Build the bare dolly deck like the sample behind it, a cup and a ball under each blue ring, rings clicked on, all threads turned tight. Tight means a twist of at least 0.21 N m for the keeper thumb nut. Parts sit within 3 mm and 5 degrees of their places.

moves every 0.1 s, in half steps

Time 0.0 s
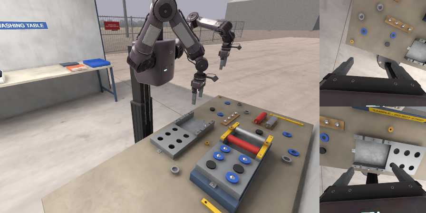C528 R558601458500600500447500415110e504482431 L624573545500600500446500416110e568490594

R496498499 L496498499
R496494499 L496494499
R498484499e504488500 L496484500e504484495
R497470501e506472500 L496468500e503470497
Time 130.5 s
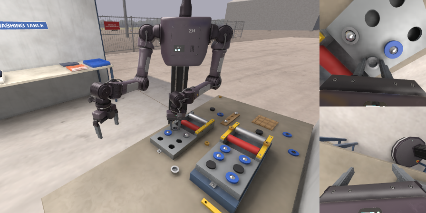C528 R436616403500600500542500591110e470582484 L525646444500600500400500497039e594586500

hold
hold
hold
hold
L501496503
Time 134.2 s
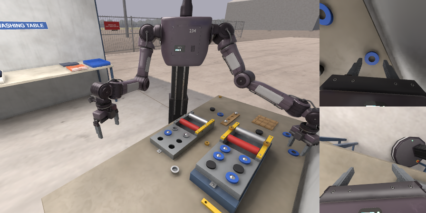C528 R436616403500600500542500591110e470582484 L684649399500600500519500402060e626570465

L497498503
L499500502500498500500
L499498502
hold
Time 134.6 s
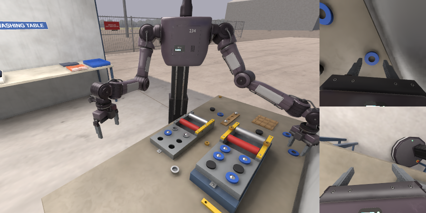C528 R436616403500600500542500591110e470582484 L684649399500600500520500402060e626569465

hold
L497498503
hold
L497498503
L494496504
hold
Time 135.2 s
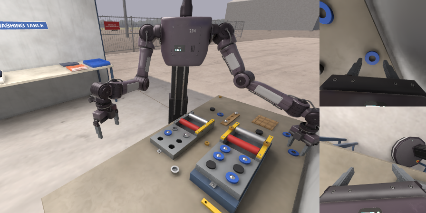C528 R436616403500600500542500591110e470582484 L683649399500600500520500402060e625570465

hold
hold
L503510503
L506522507
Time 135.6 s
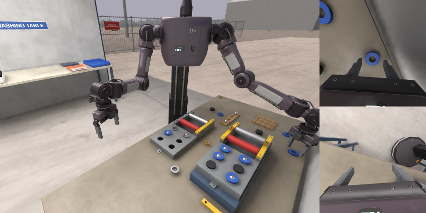C528 R436616403500600500542500591110e470582484 L684651400500600500520500402060e626569465

L504522506
L500518504
L497508503
hold
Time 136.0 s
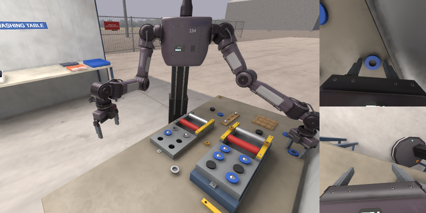C528 R436616403500600500542500591110e470582484 L684654400500600500520500402060e627568464

hold
L499498504498500499476
hold
L497496501500500500500
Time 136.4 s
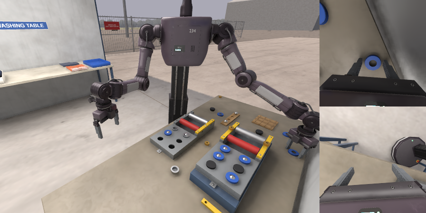C528 R436616403500600500542500591110e470582484 L684655400500600500520500402060e627568464

L497496501
hold
hold
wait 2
L495478502
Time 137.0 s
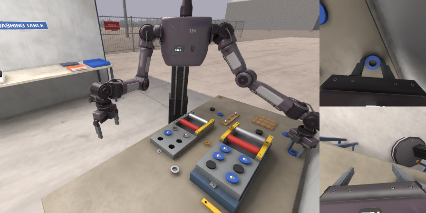C528 R436616403500600500542500591110e470582484 L684655400500600500520500402045e627568464

L488454504
L466432510
L445416515
L417408519
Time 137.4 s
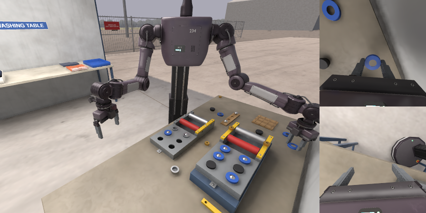C528 R436616403500600500542500591110e470582484 L678641401500600499520499402045e619576471

L394404522
L377412526
L369428527502502501500e449526553
L367452526502506501500
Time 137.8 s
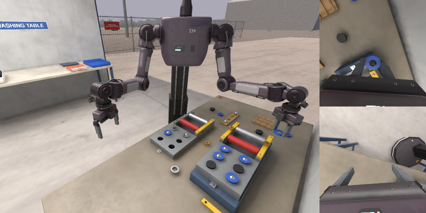C528 R436616403500600500542500591110e470582484 L653623406501600499519499402045e607583484

L369476527502508501500
L369494527501510503500
L369500527501514503500
L367500526500516500500
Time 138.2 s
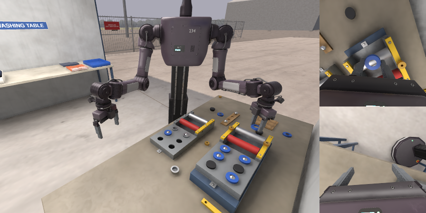C528 R436616403500600500542500591110e470582484 L624619411500600500512500401045e599586496

L369500527500518500500
L369502527501520503500
L369502525501524503500
L369502525500526500500e494500515
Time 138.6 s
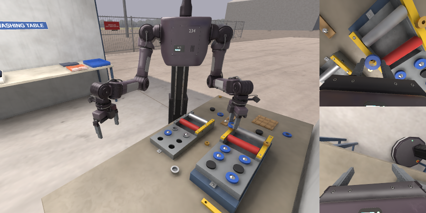C528 R436616403500600500542500591110e470582484 L596619417500600500497500400045e598586505

L370502528500526500500e495500507
L369504527499526502500
L369512525499526502500
L376532526500524500500
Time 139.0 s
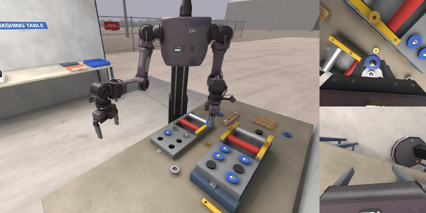C528 R436616403500600500542500591110e470582484 L567621422501600500477500403045e598586505

L385556523502520501500
L399566520501516503500
L418564517499514502500
L443550514497510501500
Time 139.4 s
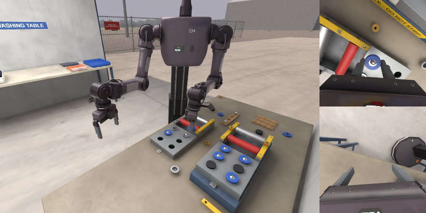C528 R435616403500600500542500591110e470582484 L545633426501600500465501406045e596586501

L466532510499506502500
L483516504
hold
hold
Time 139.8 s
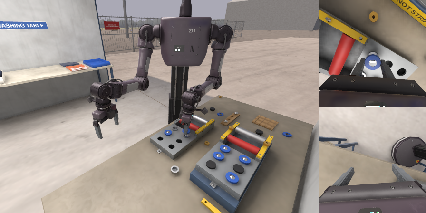C528 R436616403500600500542500591110e470582484 L539638427500600500463500407045e594586500

hold
L501500503
L501502503
L504510501
L506520502
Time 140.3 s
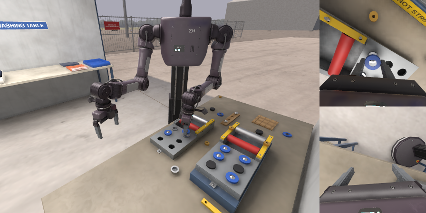C528 R436616403500600500542500591110e470582484 L539639427500600500463500407045e594586500

L506526502
L504526501
L502520501
L501512503
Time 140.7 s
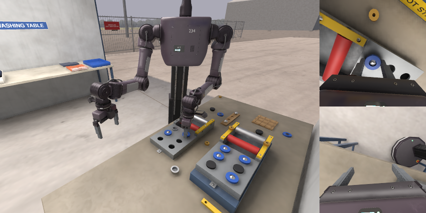C528 R436616403500600500542500591110e470582484 L540644427500600500463500407046e594586500

L501504503
hold
hold
L501508503
L501512503
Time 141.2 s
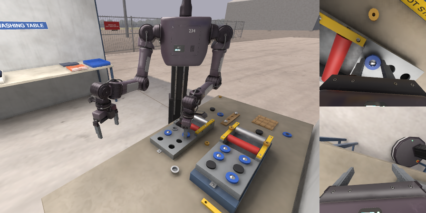C528 R436616403500600500542500591110e470582484 L540644427500600500463500407045e594586500

L501516503
L503518503
L501520503
hold
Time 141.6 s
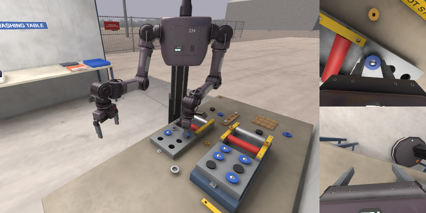C528 R436616403500600500542500591110e470582484 L540645427500600500463500407046e594586499

hold
L501510503
L501502503500500500510
L501500503
hold
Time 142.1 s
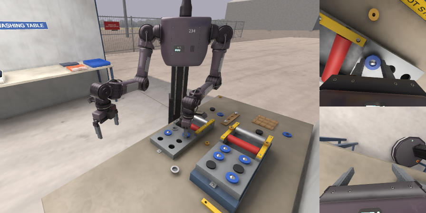C528 R436616402500600500542500591110e470582484 L540645427500600500463500407045e594586500

hold
hold
hold
L503496503
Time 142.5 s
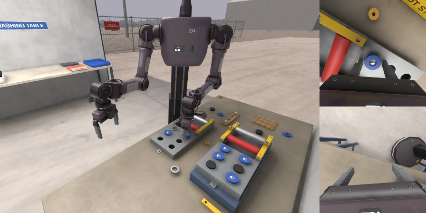C528 R435616403500600500542500591110e470582484 L540645427500600500463500407055e594586500

L503486503
L502474501
L502460501
L501450503
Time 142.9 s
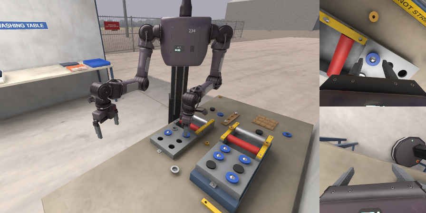C528 R436616403500600500542500591110e470582484 L540638427500600500463500407055e595586500

L501460503
L502476501
L502488501
hold
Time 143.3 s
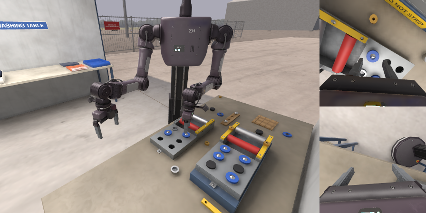C528 R436616403500600500542500591110e470582484 L540633427500600500463500407055e595586499

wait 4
L506500502
hold
L506500502
hold
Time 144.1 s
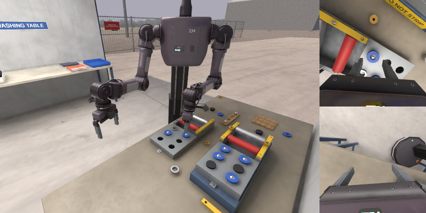C528 R436616403500600500542500591110e470582484 L540634427500600500463500407055e595586500

hold
hold
B500497501
B500491503
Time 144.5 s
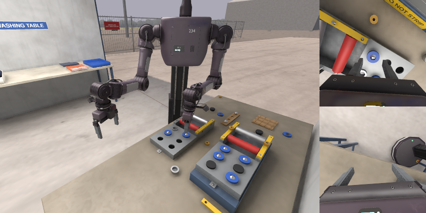C528 R435616403500600500542500591110e469582484 L540634427500600500463500407055e595586500

B500482505
B501474507
B501466510
B501459512
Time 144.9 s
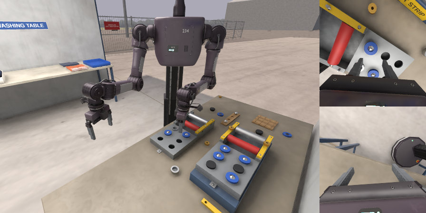C528 R426616400500600500539500592110e460582483 L530634428500600500465500406055e585586501

B502453514
B502449515
B502445516
B502443517
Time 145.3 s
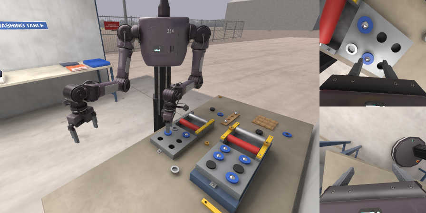C528 R409616395500600500535500594110e439582479 L511634427500600500470500405055e563586503

B502442517
B502442517
B502443517
B502446517
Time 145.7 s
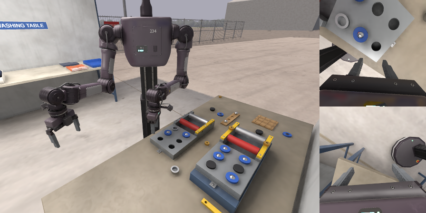C528 R389616388500600500530500595110e416582474 L490634426500600500475500403055e539586504

B502449515
B502454513
B501460512
B501467510
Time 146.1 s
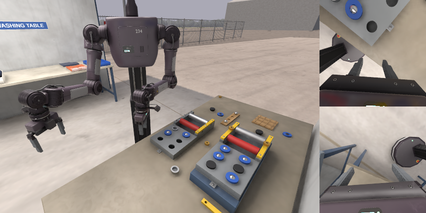C528 R375616382500600500526500597110e398582469 L475634424500600500479500402055e519586504

B501475508
B500483505
B500491503
hold
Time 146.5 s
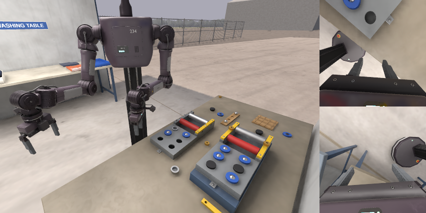C528 R371616380500600500525500597110e390582466 L470634423500600500480500402055e511586504

hold
hold
hold
hold
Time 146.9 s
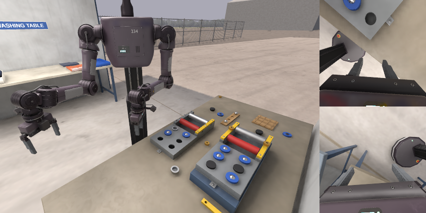C528 R372616380500600500525500597110e391582466 L470634423500600500480500402055e511586504

L507498492
L521498480
L540500464500502500500
L556500447500504500500
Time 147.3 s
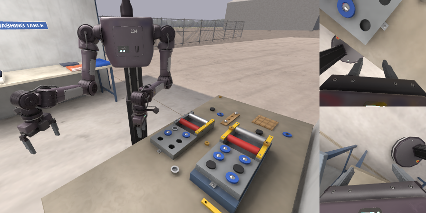C528 R371616380500600500525500597110e391582466 L476634417500600500479500402055e510586502

L569498429500506500500
L578498419500508500500
L581498416498510499500
L581500416498512499500
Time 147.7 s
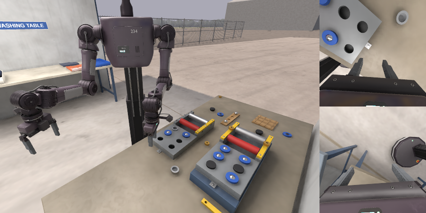C528 R371616380500600500525500597110e390582466 L491634401500600500474500403055e508585490

L581506416500514500500
L578516417500516500500
R503498503 L574530424498516499500
L565540433498514499500
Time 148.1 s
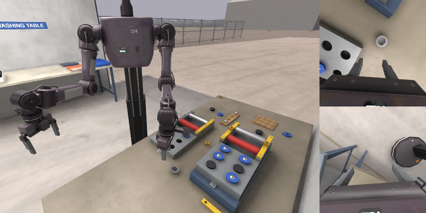C528 R371616380500600500525500597110e390582466 L508638383500600501463501407055e510579473

L554540446497512501500
L542532459497510501500
L529522475498506499500
L519512486498504499500
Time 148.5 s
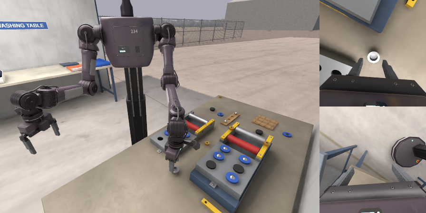C528 R372616380500600500525500597110e391582467 L517646372500600500456500410055e514572462

hold
L504500501
hold
hold
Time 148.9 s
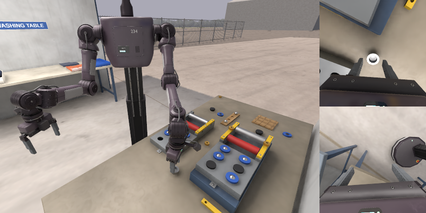C528 R372616380500600500525500597110e391582467 L518646372500600500455500411055e515572461

L500512500
L500524500501500498500
L502524501
L501516503
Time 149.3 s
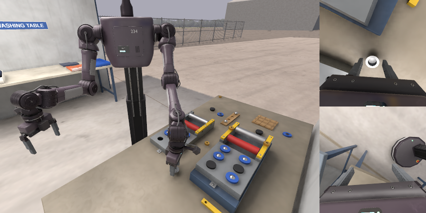C528 R372616380500600500525500597110e391582467 L518651371501600500455501411055e515570459

L500508504
L500502504
hold
L501498503500500500473
hold
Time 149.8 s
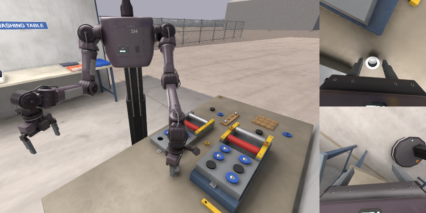C528 R372616380500600500525500597110e391582467 L518652371501600500455501411055e515569458

hold
hold
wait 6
L500496504
hold
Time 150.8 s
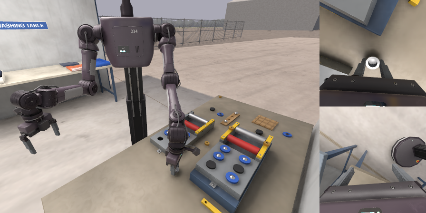C528 R372616380500600500525500597110e391582467 L518652371501600500455501411038e515570458

hold
L501482507
L502464512499496502500
L500444526499488502500
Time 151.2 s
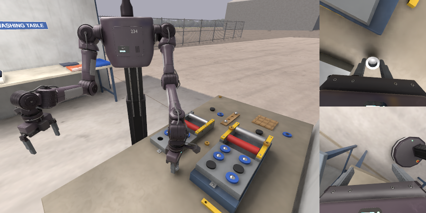C528 R372616380500600500525500597110e391582467 L518648372500600500456500410038e515572461

L499432547500480500500
L498444575500470500500
L497466594500460500500
L497490598500458500500
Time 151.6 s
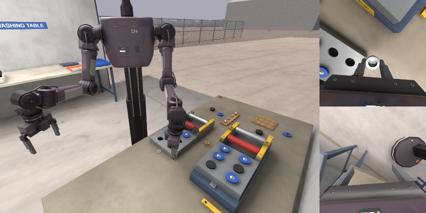C528 R372616380500600500525500597110e391582467 L518637384500600499473499404038e512581478

L497506589503460499500
L499512573503466499500
L499510556500474500500
L500508539500484500500
